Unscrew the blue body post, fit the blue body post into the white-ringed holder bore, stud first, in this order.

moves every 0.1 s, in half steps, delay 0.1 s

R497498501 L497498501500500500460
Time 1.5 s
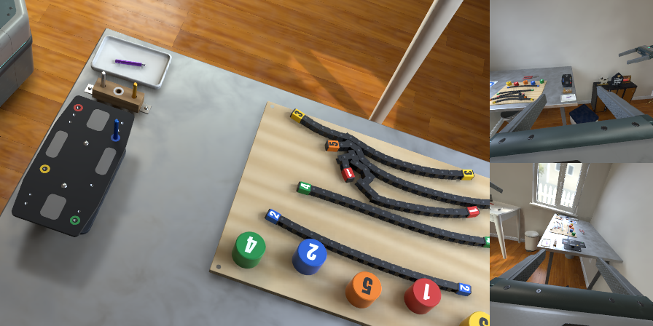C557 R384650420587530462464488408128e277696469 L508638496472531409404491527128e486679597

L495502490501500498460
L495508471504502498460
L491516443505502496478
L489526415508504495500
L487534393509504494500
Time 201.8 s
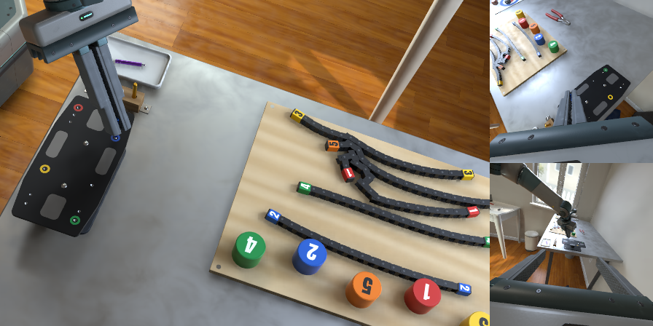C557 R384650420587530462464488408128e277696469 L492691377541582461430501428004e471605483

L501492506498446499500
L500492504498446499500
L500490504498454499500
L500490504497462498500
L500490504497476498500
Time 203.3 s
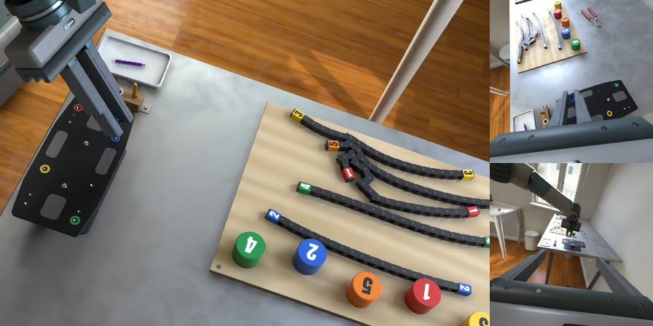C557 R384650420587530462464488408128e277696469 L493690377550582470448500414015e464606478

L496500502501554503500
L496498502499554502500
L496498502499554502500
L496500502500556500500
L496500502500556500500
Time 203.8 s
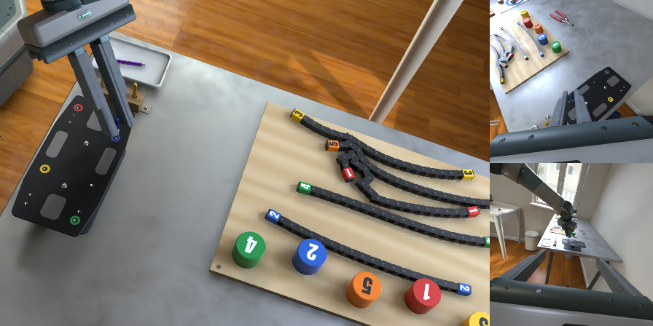C557 R384650420587530462464488408128e277696469 L492691377537582456423500436015e476603487

L497498501500556500500
L494498501499554502500
L494498501499554502500
L496498502499554502500
L497498501500554500500
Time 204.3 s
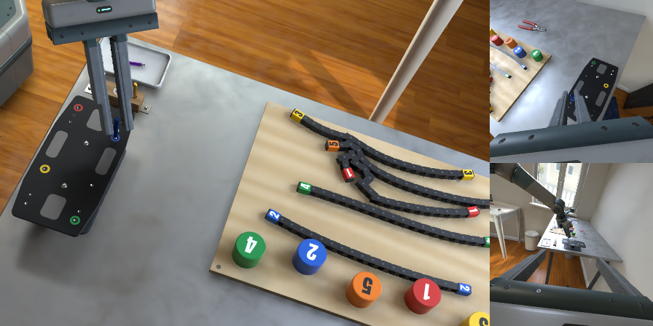C557 R384650420587530462464488408128e277696469 L492691377518582446405500468015e485606495

L497498501500556500500
L496498502500556500500
L496498502500556500500
L495498504498556499500
L495498504497556501500
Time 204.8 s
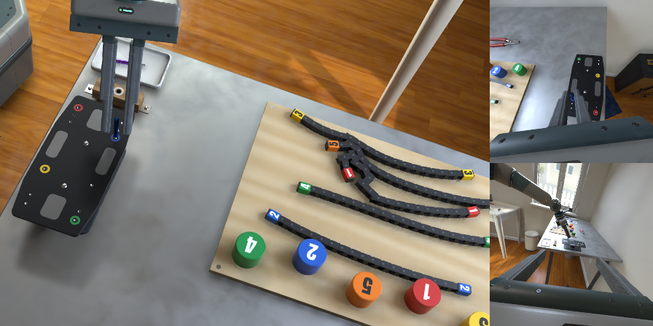C557 R384650420587530462464488408128e277696469 L492691377497582443400500505015e488614498

L493498503497554501500
L494498501499548502500
L494498501500538500485
L496498502500516500500
L496496502498494499500
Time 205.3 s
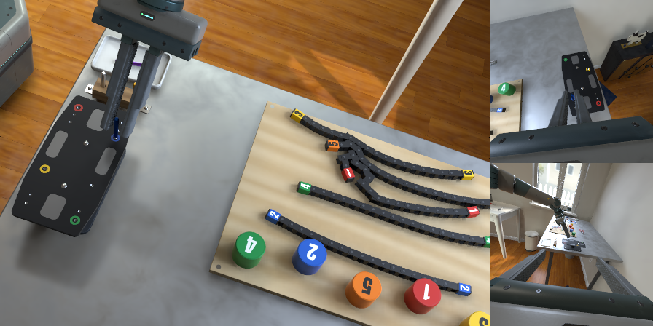C557 R384650420587530462464488408128e277696469 L491691377478582447407499537005e484621494

L501496503498472499500
L501496503498458499500
L503496502500450500500
L503496502500446500500
L503496502500446500500e496450491
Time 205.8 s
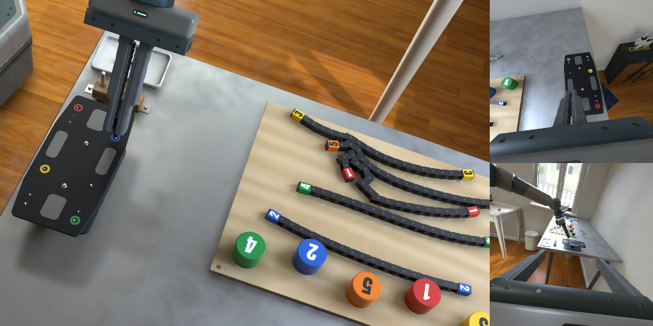C557 R384650420587530462464488408128e277696469 L491691377491582443401500516004e488616498

L503496502500446500500
L502496504500446500500
L502496504500446500500
L502496504500446500500
L502496504500446500500
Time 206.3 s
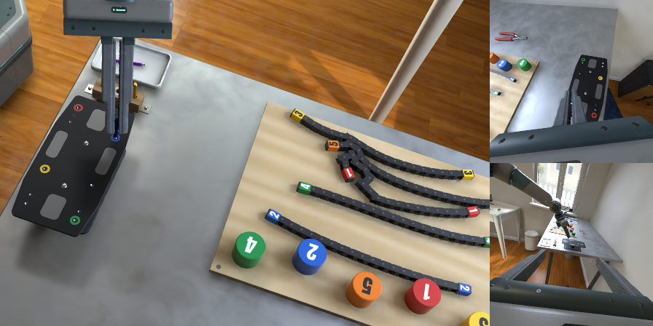C557 R384650420587530462464488408128e277696469 L492691377512582444402500480004e485606495

L502496504500446500500
L502494504500446500500
L502494504498446499500e459512460
L502494504498444499500
L502494504498444499500
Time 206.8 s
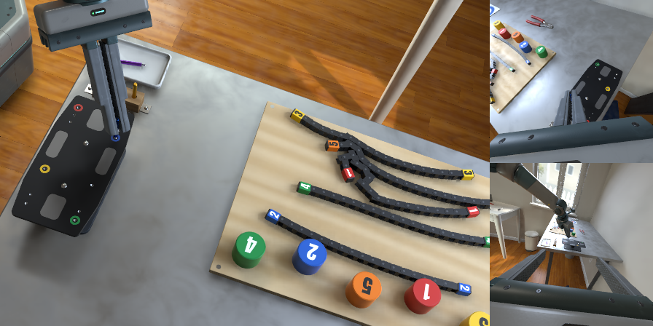C557 R384650420587530462464488408128e277696469 L492691377531582453416501446004e478604488

L502492504497446501500
L502492504497446501500
L502492504498446499500
L501490506498446499500
L500490504498446499500
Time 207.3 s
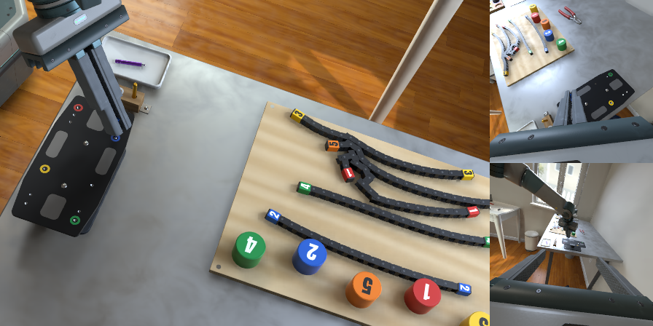C557 R384650420587530462464488408128e277696469 L493691378546583467442500419004e466607479

L500490504498454499500
L500490504498462499500
L500490504497476498500
hold
hold
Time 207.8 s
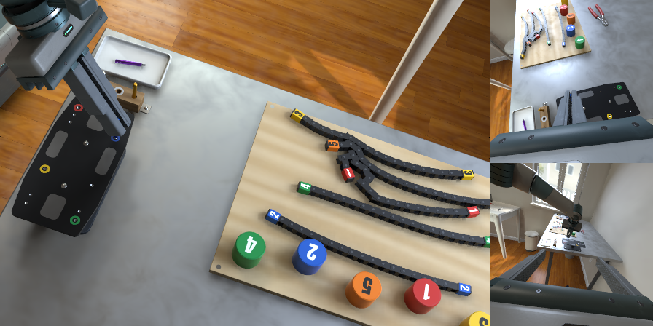C557 R384650419587530462464488408128e277696469 L493692378553582481466500406004e455612474

hold
hold
L499490502501510498510
L499490502501520498500
L497490501500534500500
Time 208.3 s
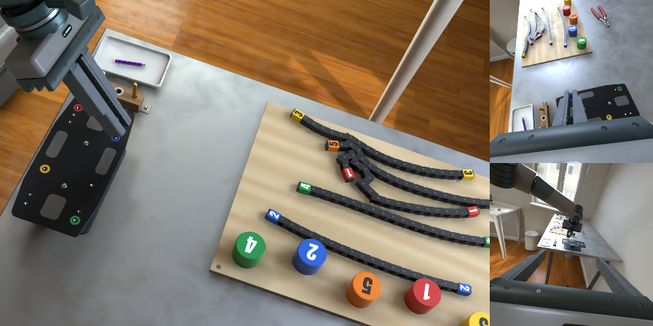C557 R384650420587530462464488408128e277695469 L493690378554582480464500407014e457611474

L496502502500544500500
L497502501499550502500
L497502501499554502500
L496498502499554502500
L496498502500556500500e558488543
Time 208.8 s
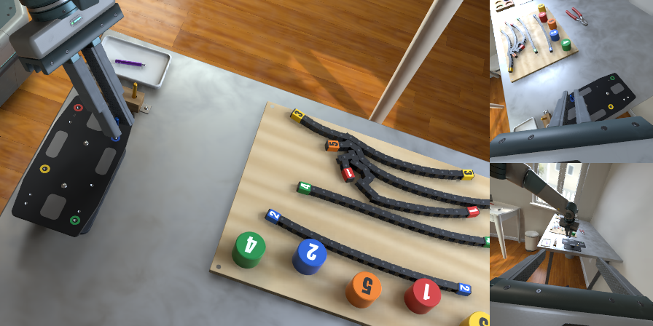C557 R384650420587530462464488408128e277696469 L493691377544582464436500423014e470606482

L494500501500556500500
L497500501500556500500
L497498501499554502500
L496498502499554502500
L496498502499554502500
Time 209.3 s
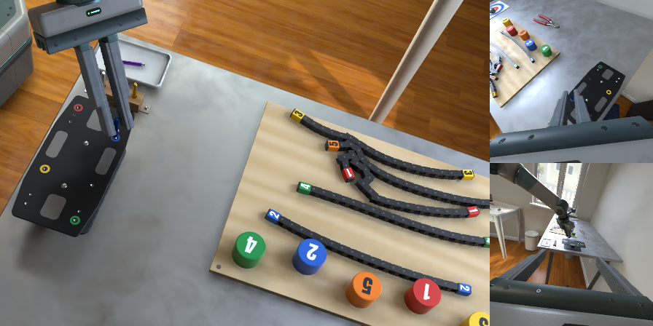C557 R384650420587530462464488408128e277696469 L492691377526582449411500455014e481605491

L494498501500554500500
L496498502500554500500
L497498501500554500500
L496500502500556500500
L496498502499556502500
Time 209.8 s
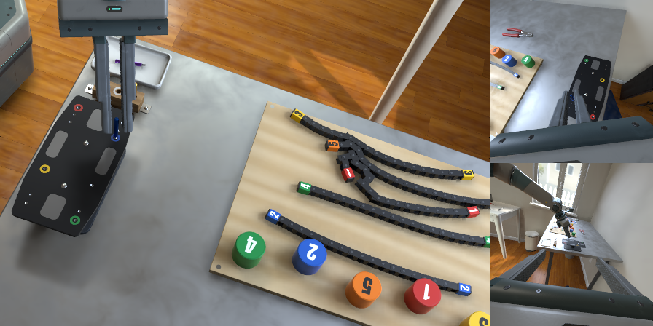C557 R384650420587530462464488408128e277696469 L492691377506582443401500490014e487610497

L496498502499556502500
L496498502497556501500
L493498503498556499500
L493498503498554499500
L493498503500548500500
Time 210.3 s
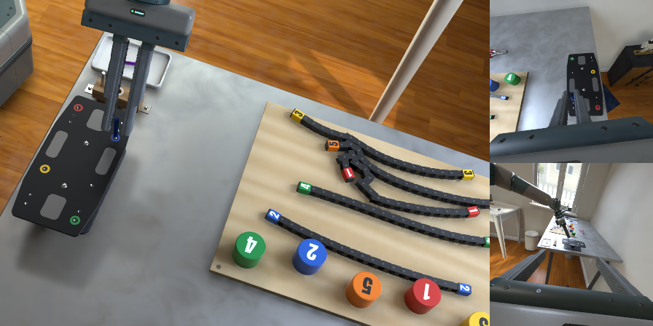C557 R384650420587530462464488408128e277696469 L491691377485582445404500527014e487619498

L495498504500538500485
L496498502500516500500
L499496502498494499500
L501496503498472499500
L502496501498458499500
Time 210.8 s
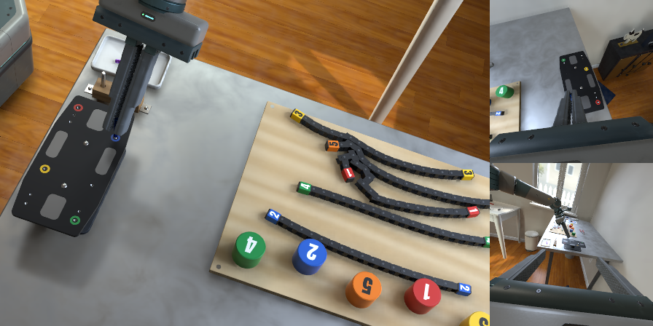C557 R384650420587530462464488408128e277696469 L491691377481582446405499532004e486621496

L502496501500450500500
L502496501500448500500e505452503
L502496501500446500500
L502496501498446499500
L502496501500446500500
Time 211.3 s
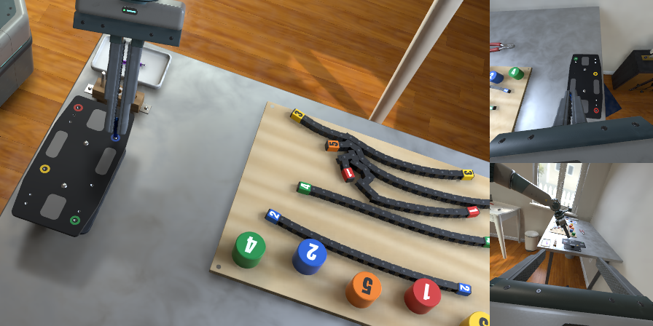C557 R384650420587530462464488408128e277695469 L491691377502582443400500498004e488611497

L503496502499446502500
L503496502499446502500
L503496502498446499500
L503496502498446499500
L502494504498446499500
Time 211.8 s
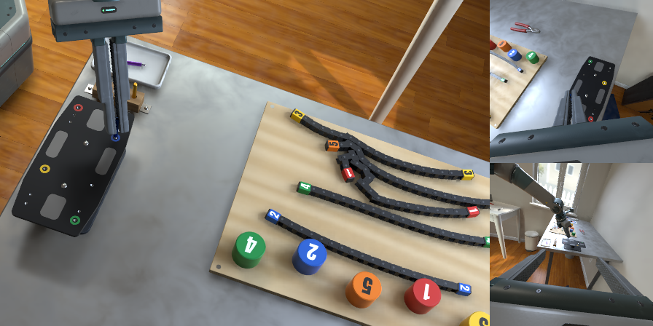C557 R384650420587530462464488408128e277695470 L492691377522582447408500462004e482605492

L502494504498444499500
L502494504500444500500
L502494504500444500500
L502494504498446499500
L502492504498446499500
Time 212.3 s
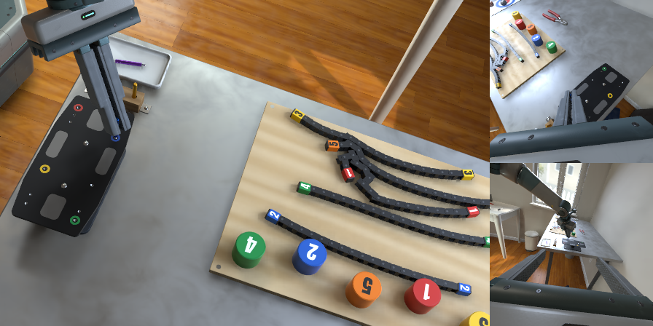C557 R384650420587530462464488408128e277695470 L492691377541582461431501428004e473604484

L502492504498446499500
L502490504498446499500
L501490503498446499500
L501490503497454498500
L501490503497462498500
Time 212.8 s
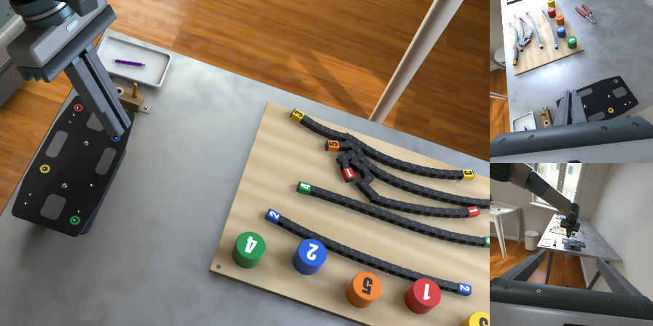C557 R384650420587530462464488408128e277695470 L493691378551583477457501410004e459609476

L501490503497476498500
hold
L501490503
hold
hold
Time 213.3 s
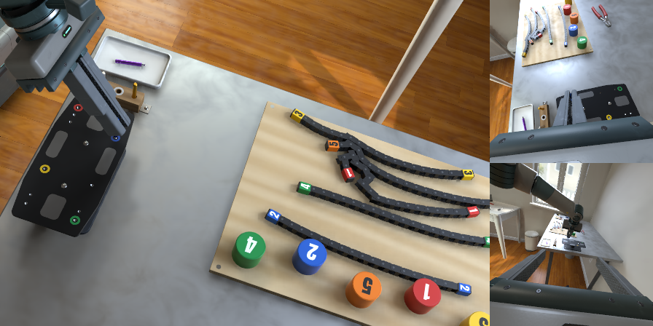C557 R384650420587530462464488408128e277695470 L493692378554583482468500405004e454612473

L499490502498510499510
L500490500498520499500
L498496503500534500500
L499500502500544500500e559470534
L499500502500550500500
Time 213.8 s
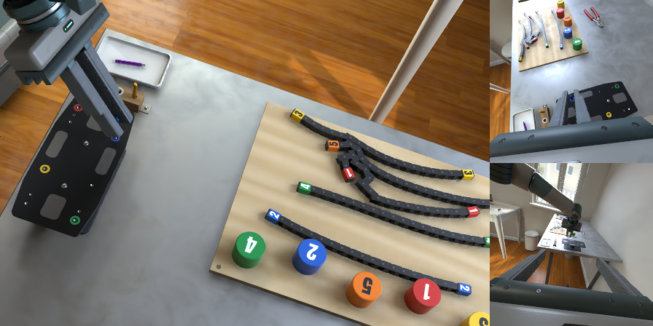C557 R383650420587530462464488408128e277695470 L493690377551582474455500411014e461608477

L496500502500554500500
L496500502500554500500
L496500502500556500500
L497500501499556502500
L496500502501556503500
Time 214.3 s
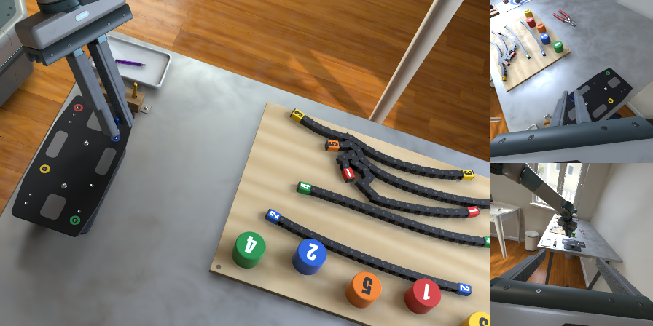C557 R384650420587530462464488408128e277696469 L492691377537582456423500436014e474603485

L496498502499554502500
L496498502500554500500
L494498501500554500500
L494498501500556500500
L497498501500554500500
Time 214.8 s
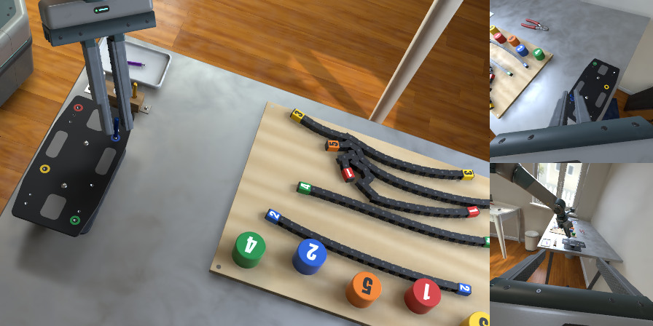C557 R384650420587530462464488408128e277696469 L492691377520582447406500465014e483605493

L497498501499554502500
L496498502499554502500
L496498502499556502500
L494496501498556499500
L496498502498556499500
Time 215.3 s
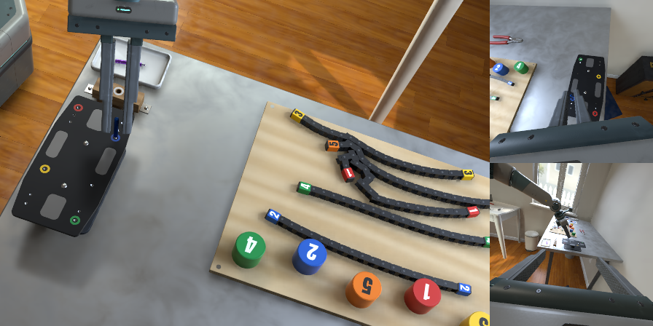C557 R384650420587530462464488408128e277696469 L492691377497582443400500505014e488612498

L495498504498556499500
L495498504500554500500
L493498503500548500500
L494498501500538500485
L496498502500516500500
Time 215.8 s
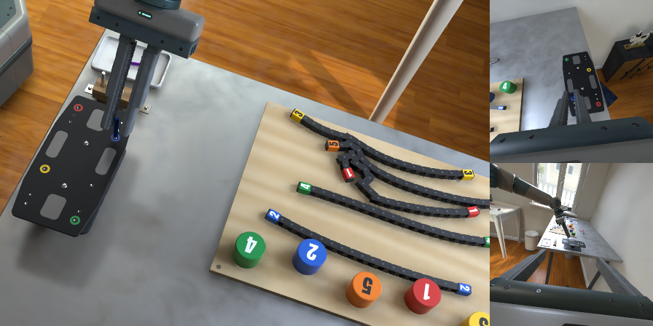C557 R384650420587530462464488408128e277696469 L491691377480582447406500534006e485620495

L498498503498494499500
L501498503498472499500
L502498501498458499500
L503498502500450500500
L503498502500448500500
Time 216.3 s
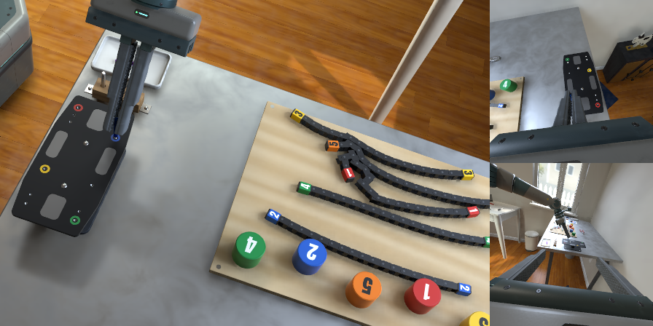C557 R384650420587530462464488408128e277696469 L491691377489582444402500520004e487617498

L503496502500446500500
L503496502500446500500e489450484
L502496501500446500500
L503496502500446500500
R499498502 L503496502498446499500
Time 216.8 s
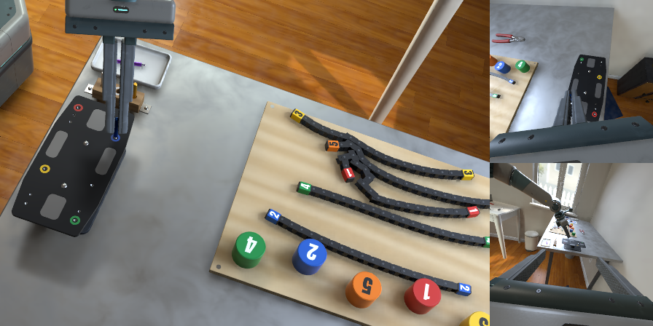C557 R384650420587530462464488408128e277696469 L492691377512582445402500479004e486607496

L502496504498446499500
L502496504497446501500
L502496504499446502500e462504462
L502494504499444502500
L502494504500444500500
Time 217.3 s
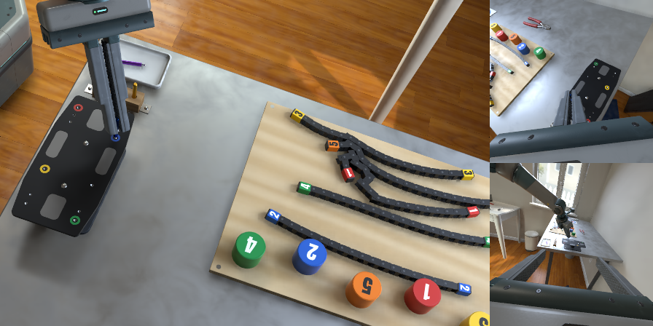C557 R384650420587530462464488408128e277696469 L492691377529582451414500449004e479604490

L502494504498446499500
L502494504498446499500
L502492504498446499500
L502492504498446499500
L502492504498446499500
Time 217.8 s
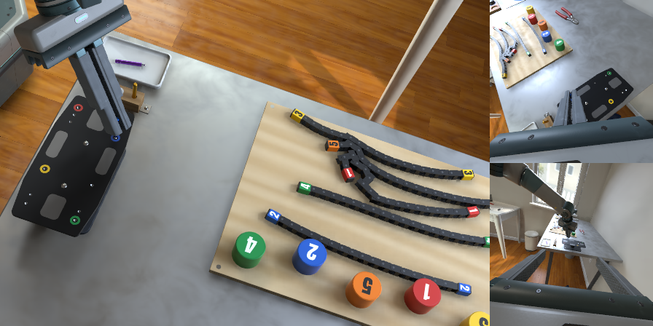C557 R384650420587530462464488408128e277696469 L492691378545583466439500421004e469606481

L501490503498446499500
L501490503497452498500
L500490504497462498500
L500490504497476498500
hold
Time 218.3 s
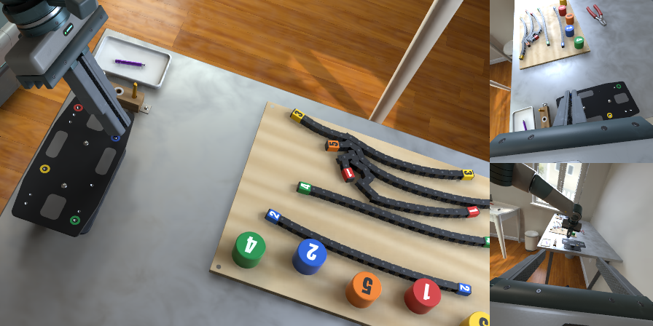C557 R384650419587530462464488408128e277696469 L493691378553582481466500406004e456611474

hold
hold
hold
L499490502499510497510
L500490500499520497500
L497492501500534500500
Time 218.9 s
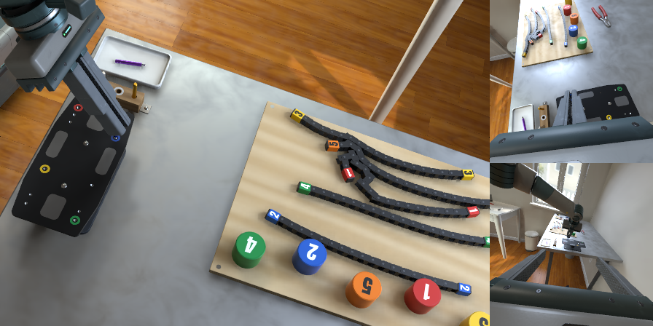C557 R383650420587530462464488408128e277696469 L493690378554582479464500407014e457610474

L499502502500544500500
L499502502500550500500
L496502502500554500500
L496498502499556502500
L494500501501556503500
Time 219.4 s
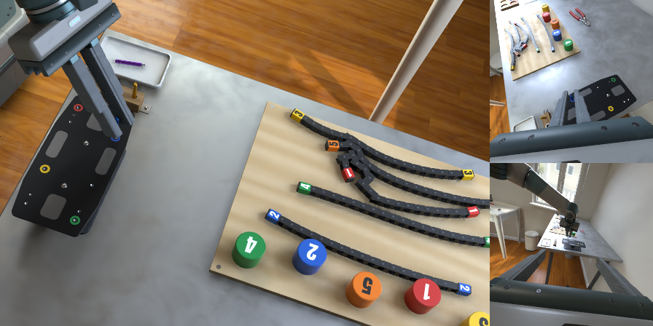C557 R384650420587530462464488408128e277696469 L493690377546582465439500421014e470605482

L496500502501554503500
L496498500500554500500
L496498500500554500500
L494498501499556502500
L496498502499556502500e536510532
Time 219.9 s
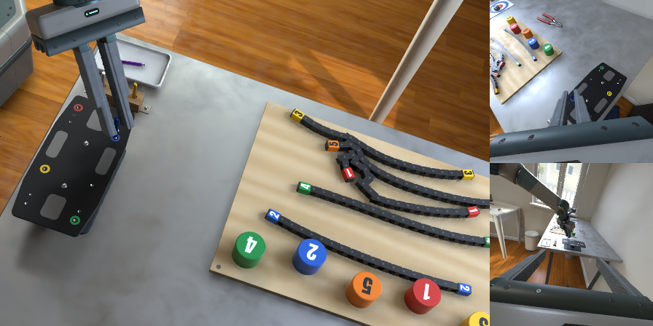C557 R384650420587530462464488408128e277696469 L492691377530582451415501448014e481605491

L496498502499556502500
L496498502500554500500
L497498501500554500500
L496498502500554500500
L496498502499554502500
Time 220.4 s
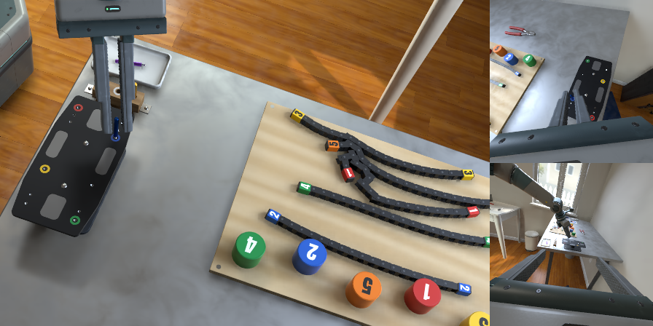C557 R384650420587530462464488408128e277696469 L492691377508582444401500486014e487609496

L496498502497556501500
L495498504498556499500
L496498502498556499500
L493498503500554500500
L493498503500548500500
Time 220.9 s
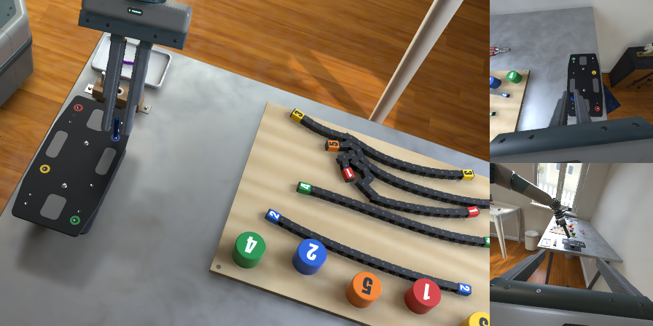C557 R384650420587530462464488408128e277696469 L492691377489582444402500519014e487618497

L493498503500538500485
L496498502498516499500
L498496503498494499500
L501496503498474499500
L502496501498458499500
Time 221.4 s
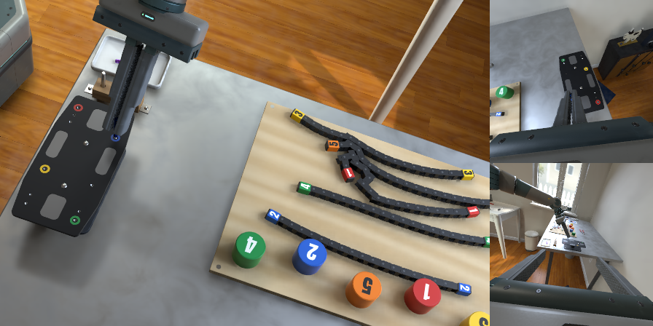C557 R384650420587530462464488408128e277696469 L491691377481582446405500532004e486620496

L502496501500450500500
L503496502500446500500
L503496502499446502500
L503496502499446502500
L503496502500446500500
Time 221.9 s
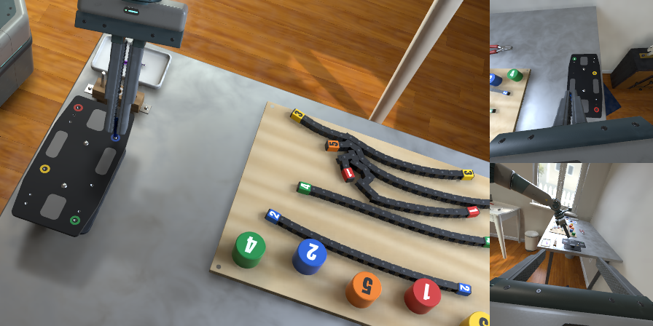C557 R383650420587530462464488408128e277696469 L491691377499582443400500501004e488612498

L502496501500446500500
L502496501498446499500
L502496504498446499500
L502496504498446499500
L502496504499446502500e454484457
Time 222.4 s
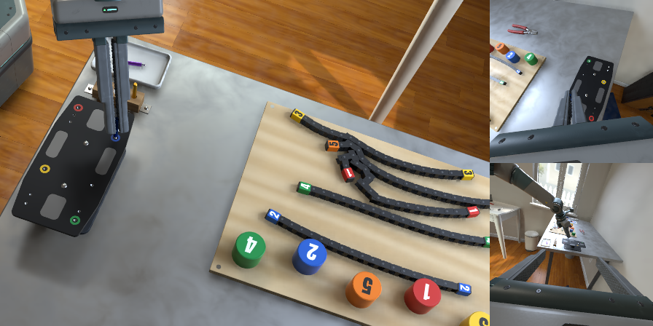C557 R384650420587530462464488408128e277696469 L492691377520582447406500465004e483605493

L502494504499446502500
L502494504500444500500
L502494504498444499500
L502494504498446499500
L502492504498446499500
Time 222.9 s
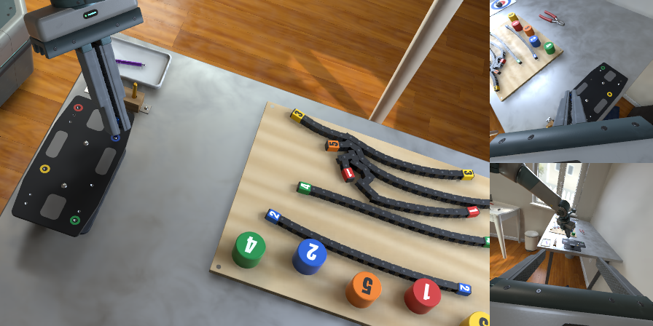C557 R384650420587530462464488408128e277696469 L492691377538582458426500433004e473603484

L502492504498446499500
L502492504498446499500
L501490503497446498500
L501490503497454498500
L500490504497462498500
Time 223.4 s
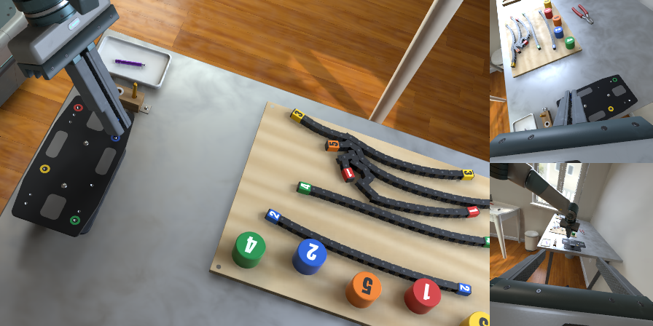C557 R384650420587530462464488408128e277696469 L493691378550583475455500411004e459609476

L501490503497476498500
hold
hold
hold
hold
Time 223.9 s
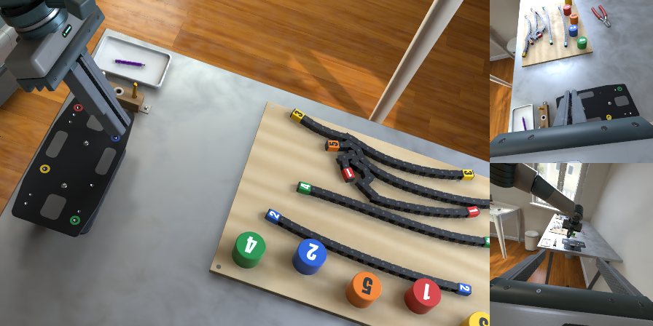C557 R384650420587530462464488408128e277696469 L493691378554582482468500405004e454611473

L499490502499510497510
L500490500499520497500
L497492501500534500500
L498502503500544500500
L497502501500552500500
